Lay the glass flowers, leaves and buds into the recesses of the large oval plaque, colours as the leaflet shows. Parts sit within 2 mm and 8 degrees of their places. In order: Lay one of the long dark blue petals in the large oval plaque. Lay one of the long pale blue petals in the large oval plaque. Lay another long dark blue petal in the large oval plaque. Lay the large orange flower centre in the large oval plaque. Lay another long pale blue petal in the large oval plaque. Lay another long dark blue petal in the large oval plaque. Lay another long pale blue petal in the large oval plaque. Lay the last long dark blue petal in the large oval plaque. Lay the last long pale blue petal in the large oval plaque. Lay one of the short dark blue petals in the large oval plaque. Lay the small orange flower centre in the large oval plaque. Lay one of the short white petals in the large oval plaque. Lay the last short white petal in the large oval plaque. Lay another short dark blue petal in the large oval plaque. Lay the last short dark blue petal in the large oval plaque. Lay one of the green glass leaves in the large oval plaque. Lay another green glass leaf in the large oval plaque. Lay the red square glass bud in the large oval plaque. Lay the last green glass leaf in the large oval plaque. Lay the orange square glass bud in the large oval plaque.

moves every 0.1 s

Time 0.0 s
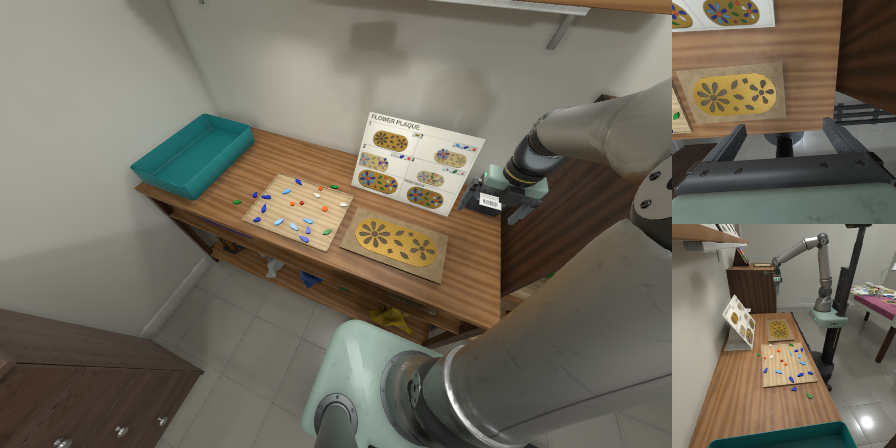C556 R598617335500600500593500462110e556521263

hold
B500500503
B500501511
B500502523
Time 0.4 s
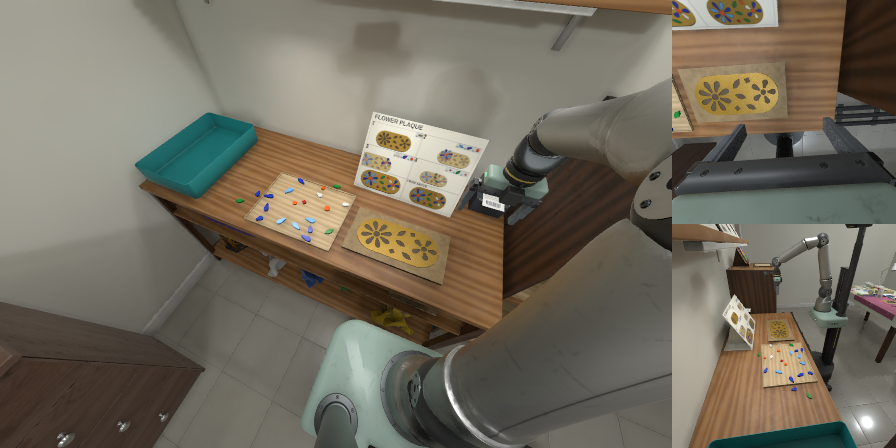C556 R598617335500600500593500462110e557521263

B500503535
B500504545
B500504553
B501505561
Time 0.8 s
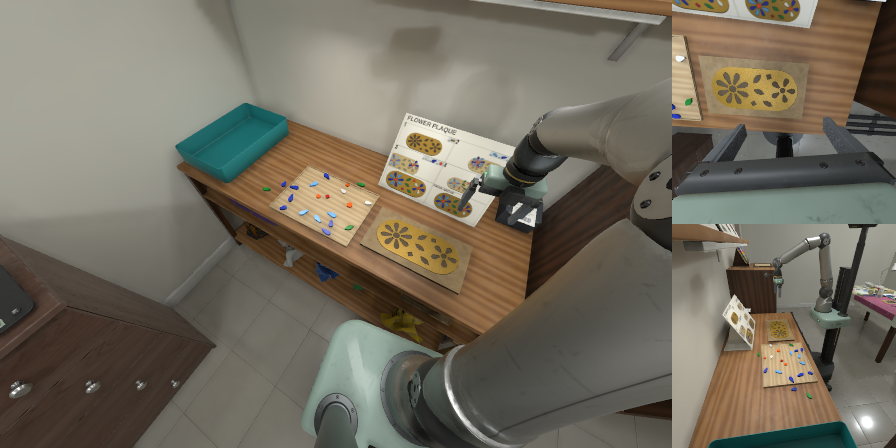C556 R598617335500600500593500462110e557521263

B501506567
B501506572
B502506575
B502506576
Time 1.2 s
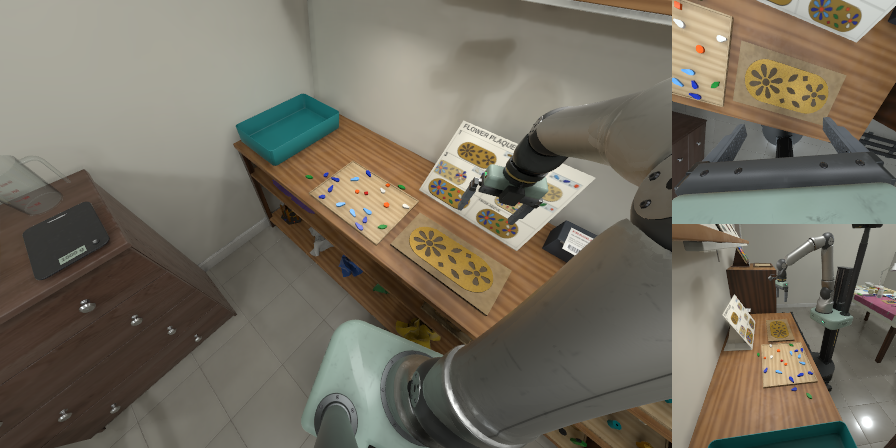C556 R598617335500600500593500462110e556521263

B502506576
B503506574
B503505570
B503505563
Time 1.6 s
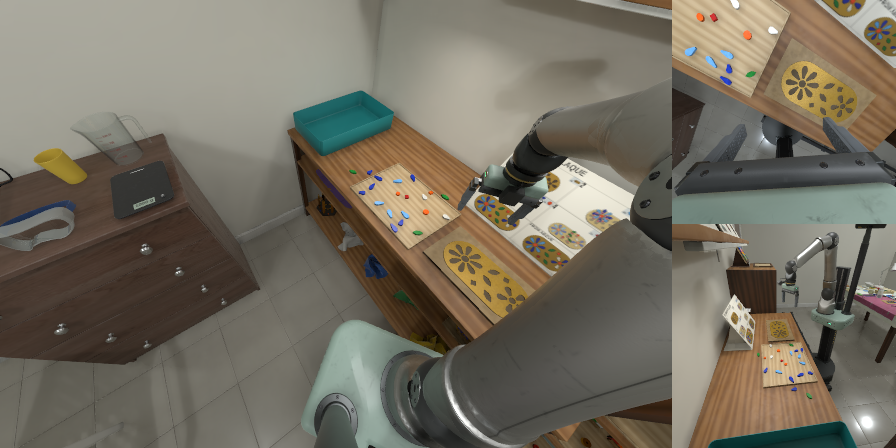C556 R598617335500600500593500462110e557521262

B503504556
B502503548
B502502539
B502501528
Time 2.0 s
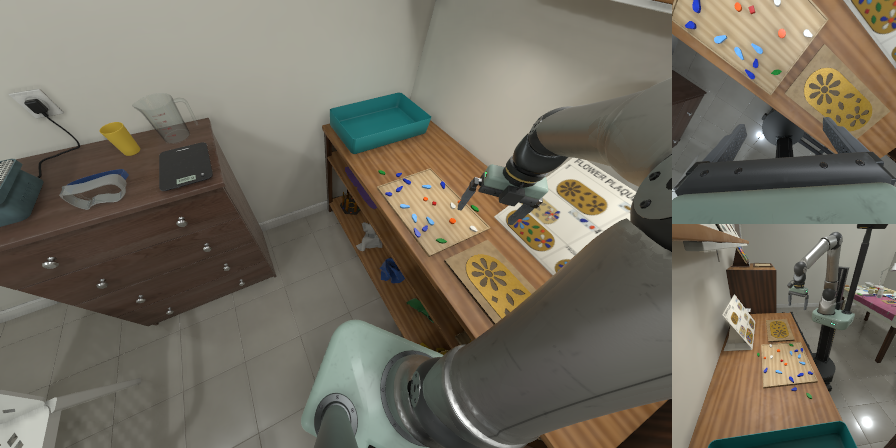C556 R598616335500600500593500462110e557521263

B501501517
hold
hold
B500500500
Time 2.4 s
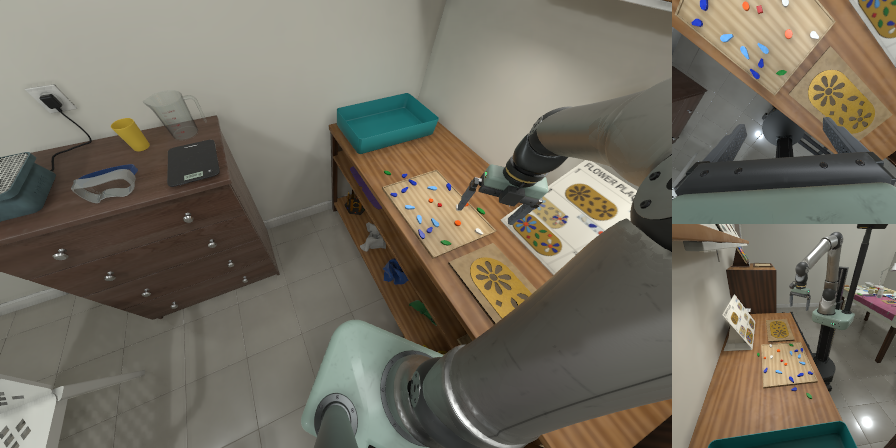C556 R598617335500600500593500462110e556521263

R500502500
R500508500e500508500
R500517500e500517500
R500523500e500521501
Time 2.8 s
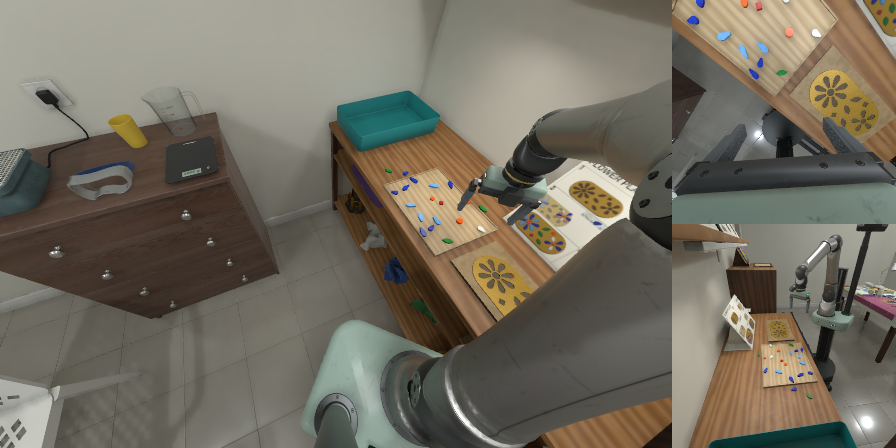C556 R598617335500600500593500462110e556520263

R500525500e500521502
R500523500e500521501
R499521500e500521500
R500519500e500520499
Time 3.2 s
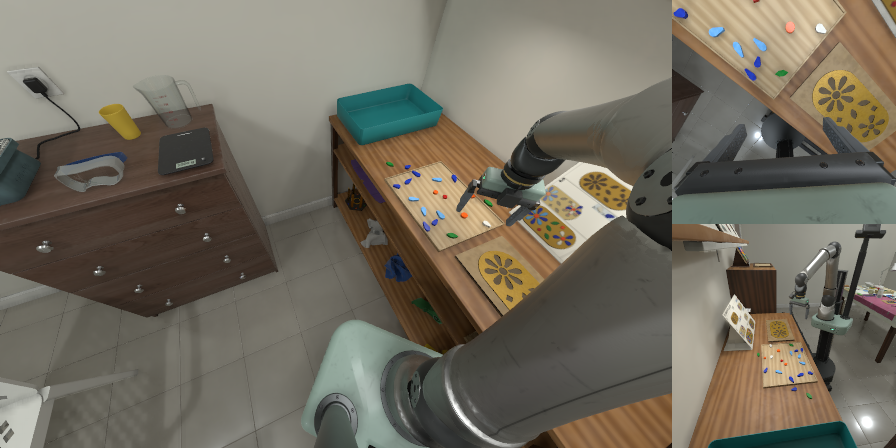C556 R598618335500600500593500462110e556520264

R500520500e500520500
R500519500e500520499
R500515500e500520498
R500507500e499513497
